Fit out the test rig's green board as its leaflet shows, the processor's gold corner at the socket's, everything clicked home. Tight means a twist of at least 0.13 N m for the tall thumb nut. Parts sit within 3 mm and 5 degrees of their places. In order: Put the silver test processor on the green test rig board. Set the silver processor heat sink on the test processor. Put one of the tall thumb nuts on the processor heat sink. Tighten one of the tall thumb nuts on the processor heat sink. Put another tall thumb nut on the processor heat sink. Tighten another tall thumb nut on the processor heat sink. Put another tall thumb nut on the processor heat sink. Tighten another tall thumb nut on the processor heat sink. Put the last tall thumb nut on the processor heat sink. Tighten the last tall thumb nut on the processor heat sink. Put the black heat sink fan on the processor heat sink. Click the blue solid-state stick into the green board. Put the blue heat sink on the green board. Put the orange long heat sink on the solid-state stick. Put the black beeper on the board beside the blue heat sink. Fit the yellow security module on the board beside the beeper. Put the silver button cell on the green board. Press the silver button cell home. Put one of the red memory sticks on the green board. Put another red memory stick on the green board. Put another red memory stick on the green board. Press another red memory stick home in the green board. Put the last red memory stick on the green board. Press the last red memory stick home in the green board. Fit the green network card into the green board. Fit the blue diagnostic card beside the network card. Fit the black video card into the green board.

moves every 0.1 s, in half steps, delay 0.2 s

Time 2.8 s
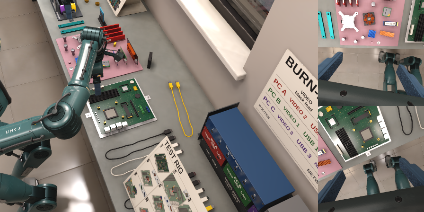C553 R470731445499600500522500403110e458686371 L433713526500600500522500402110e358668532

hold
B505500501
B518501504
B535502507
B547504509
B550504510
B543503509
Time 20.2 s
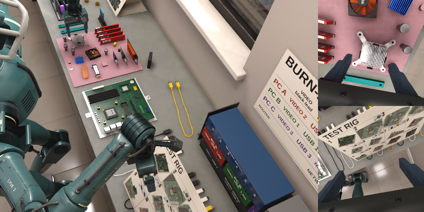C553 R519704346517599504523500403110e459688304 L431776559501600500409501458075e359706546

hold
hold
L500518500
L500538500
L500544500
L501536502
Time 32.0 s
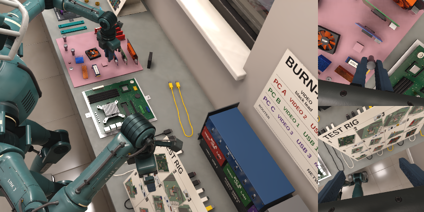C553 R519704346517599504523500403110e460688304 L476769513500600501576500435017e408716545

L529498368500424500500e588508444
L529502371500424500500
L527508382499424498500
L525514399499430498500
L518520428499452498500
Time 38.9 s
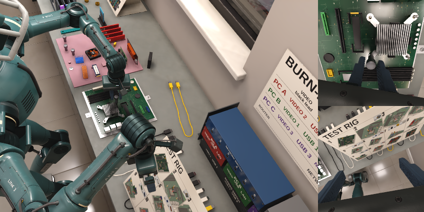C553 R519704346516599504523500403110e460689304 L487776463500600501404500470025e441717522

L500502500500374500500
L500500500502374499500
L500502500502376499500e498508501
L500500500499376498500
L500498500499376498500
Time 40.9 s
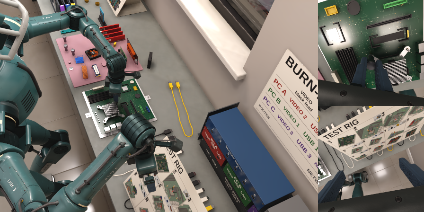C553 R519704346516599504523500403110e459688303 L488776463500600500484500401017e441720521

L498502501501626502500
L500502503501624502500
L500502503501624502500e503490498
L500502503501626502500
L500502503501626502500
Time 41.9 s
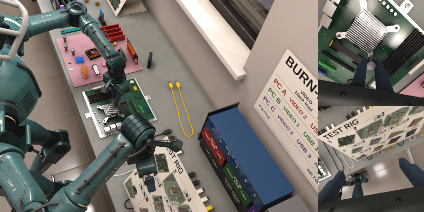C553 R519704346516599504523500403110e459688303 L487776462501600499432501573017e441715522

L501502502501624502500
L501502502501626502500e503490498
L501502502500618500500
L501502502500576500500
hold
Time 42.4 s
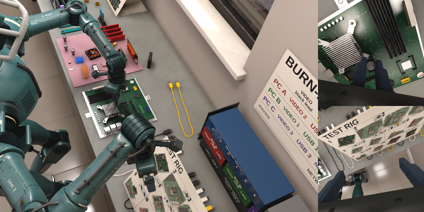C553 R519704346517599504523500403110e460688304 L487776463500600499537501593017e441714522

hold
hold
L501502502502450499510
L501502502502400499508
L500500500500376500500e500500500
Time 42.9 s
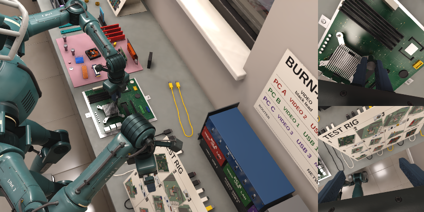C553 R519704346517599504523500403110e460689304 L487776463500600499565500576017e441713522

L500498500500374500500
L500498500500376500500
L499500498500376500500
L502500499502374499500
L502500499502374499500e500500500
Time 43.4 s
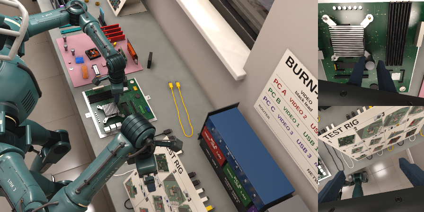C553 R519704346517599504523500403110e460688304 L487776463500600500471500596025e441715522

L500500500500376500500
L498500501500376500500
L500500500500374500500
L500500500502374499500
L500498500502376499500e500502500
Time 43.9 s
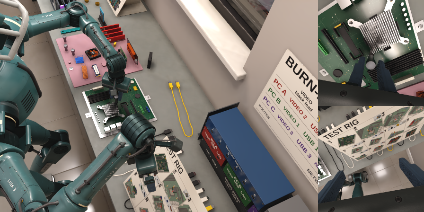C553 R519704346517599504523500403110e460688304 L487776463500600500401500516025e441716522

L500500500500376500500
L500500500499376498500
L500500500500374500500
L500498500500374500500e500506497
L500500500500376500500
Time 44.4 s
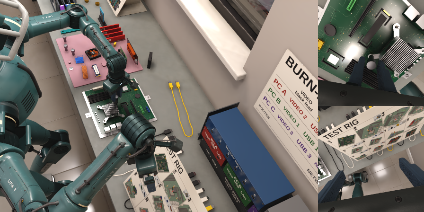C553 R519704346516599504523500403110e460689304 L487776463500600500443500418025e441719522

L500500500502376499500
L499500498500376500500e498506501
L500498497499374498500
L500500500502374499500
L500500500500376500500
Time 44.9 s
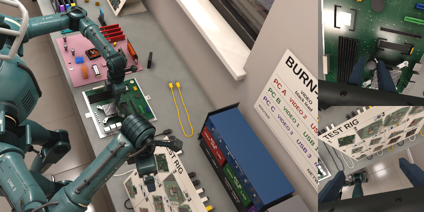C553 R519704346516599504523500403110e459688303 L487776463499600500549500413025e441721521

L500500500500392500475e499508498
L501500502500474500500
L500500500500566500500
L498500501500614500500
L498500501500624500500e503488500
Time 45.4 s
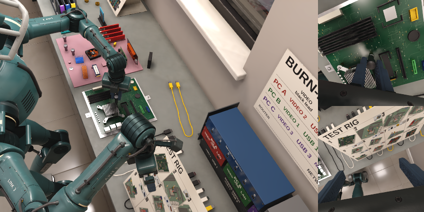C553 R519704346517599504523500403110e459688304 L487776463500600500598500479017e440723521

L498500501500626500500
L498500501500626500500
L498500501501626502500e503486500
L498500501501626502500
L498500501501624502500
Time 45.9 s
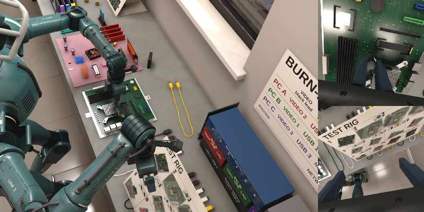C553 R519704346516599504523500403110e459688304 L488776463500600500528500404016e441721521

L498500501501624502500
L498500501501626502500e501486502
L498500501501626502500
L500500503501624502500
L500500503501624502500
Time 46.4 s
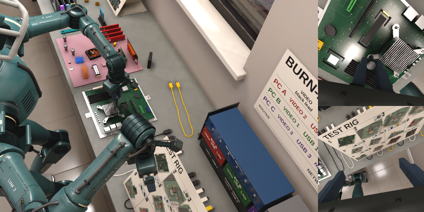C553 R519704346516599504523500403110e460688304 L488776462500600500426500433017e441718522

L500500503501626502500
L500500503501626502500e501486502
L500500503503624500500
L500500503503624500500
L500500503503626500500
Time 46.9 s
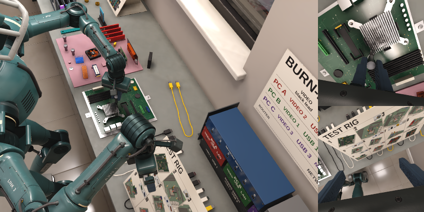C553 R519704346516599504523500403110e460689304 L487776462500600499407501538017e441716522

L500500503501626502500
L500500503501626502500e503486498
L500500503501624502500
L501500502501624502500
L501500502500616500500
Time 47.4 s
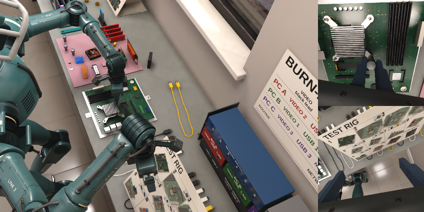C553 R519704346517599504523500403110e460688304 L487776462500600499494501600017e441714522

L501500502502576499500
L501500502502530499500
hold
hold
L501500502502450499510
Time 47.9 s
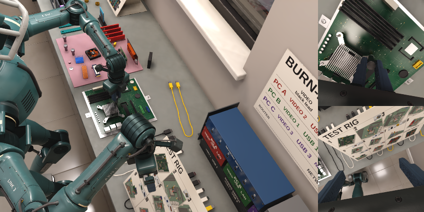C553 R519704346516599504523500403110e459688304 L487776463500600499566500575017e441714522

L501500502502400499508e500500500
L501500502502376499500
L500500500500376500500
L499502498500376500500e500502500
L500500500502376499500
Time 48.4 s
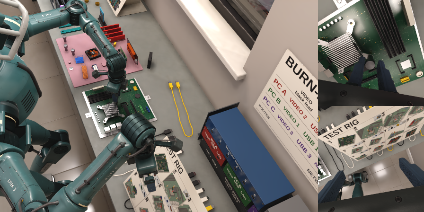C553 R519704346517599504523500403110e459688304 L488776463500600500516500599025e441714522

L500498500502376499500
L499500498500374500500
L500502500500374500500e498504501
L500500500500376500500
L500500500502376499500
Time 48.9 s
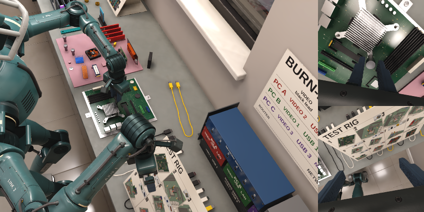C553 R519704346516599504523500403110e460688304 L487776463500600500418500557025e441716522

L500500500502374499500
L500500500500374500500e498504501
L500500500499376498500
L500500500500376500500
L500500500500374500500
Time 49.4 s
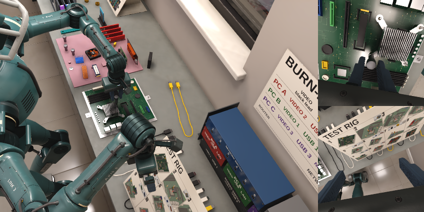C553 R519704346516599504523500403110e460688304 L487776463500600500413500451025e441717521

L500500500500374500500
L500500500502376499500e497506502
L499500498500376500500
L499500498500376500500
L500502500500374500500e499510498
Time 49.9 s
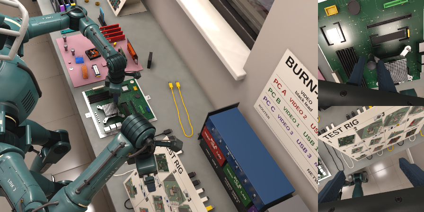C553 R519704346516599504523500403110e459688304 L487776463499600500506500400025e441720521

L501500502502374499500
L500500500502376499500
L499500498499392498475e497506502
L500500500499474498500
L501500502500564500500
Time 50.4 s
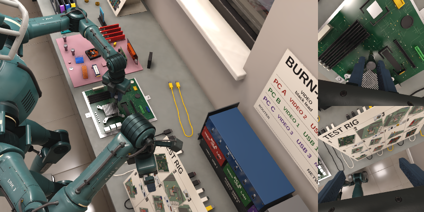C553 R519704346517599504523500403110e459688304 L487776463499600500592500462025e440723521

L498500501501616502500
L498500501501626502500
L498500501501626502500e503486500
L498500501501624502500
L498500501501624502500
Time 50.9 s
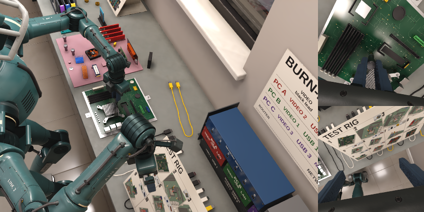C553 R519704346516599504523500403110e460688304 L487776463500600499567500425015e440722521

L501500502501626502500
L501500502500626500500e503486500
L501500502500624500500
L501500502500624500500
L501500502500626500500
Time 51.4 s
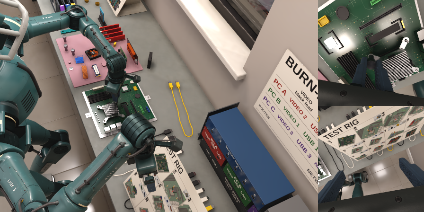C553 R519704346517599504523500403110e459688304 L487776463500600500462500408017e441719522

L500500500501626502500e503490498
L500500500501626502500
L500500500500624500500
L500500500500624500500e500490503
L500500500500626500500
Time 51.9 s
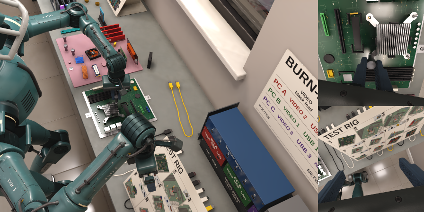C553 R519704346517599504523500403110e459688303 L487776463500600500400500494017e441717522

L500500500501626502500
L498500501501626502500
L498500501501624502500e502492499
L498500501501624502500
L498500501501626502500
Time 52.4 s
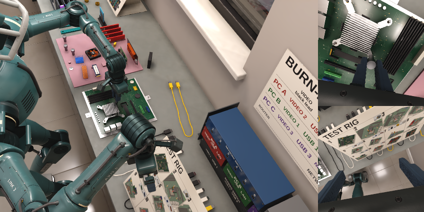C553 R519704346516599504523500403110e459688304 L488776463501600500451500587017e441715522

L498500501501626502500e503494498
L497500502501616502500
L497500502501576502500
hold
hold
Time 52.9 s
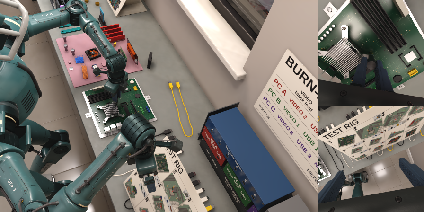C553 R519704346516599504523500403110e459689304 L488776462501600499556500583017e441714522

hold
L500500500500500500500
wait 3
L498500501501450502510
L498500504501402502508
L500500503500378500500
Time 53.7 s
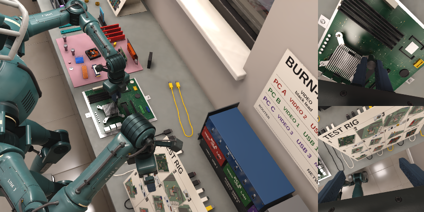C553 R519704346517599504523500403110e460688304 L488776462501600499567500574017e441714522

L500500500502378499500e500502500
L500500500502378499500
L500500500500378500500
L500500500500378500500e498504501
L500500500500378500500
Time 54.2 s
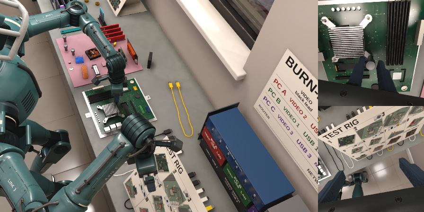C553 R519704346516599504523500403110e460689304 L487776463500600500474500597025e441715522

L500500500502378499500
L500500500500376500500
L500500500500378500500e498504501
L500500500500378500500
L500500500502378499500
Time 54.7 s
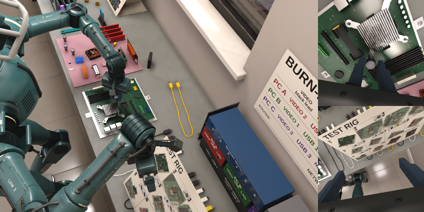C553 R519704346517599504523500403110e460689304 L487776463500600500402500521025e441718522

L500500500502378499500
L499500498500378500500e498502501
L500498500499376498500
L500498500500376500500
L500500500500378500500
